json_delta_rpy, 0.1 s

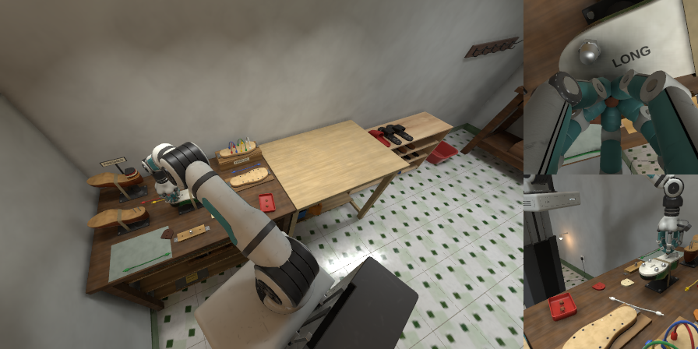R 738 76 139, 0 0 -100, -99 12 0, 9, tips 0 -12 146, 12 -4 146, 7 11 146, -7 10 146, -11 -4 146. Base. Camera 2 134 978, 49 -45 -75, -68 -74 0

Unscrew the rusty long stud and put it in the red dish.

{"arm": {"position": {"x": -4.7, "y": -7.4, "z": 12.7}, "rotation": {"roll": 0.0, "pitch": 0.0, "yaw": -0.6}, "grip": 0.00, "thumb": {"thumb_x": 0.0, "thumb_y": 1.6, "thumb_z": -0.9}, "index": {"index_x": -1.4, "index_y": 0.1, "index_z": 0.2}, "middle": {"middle_x": -1.5, "middle_y": -2.1, "middle_z": -0.9}}}
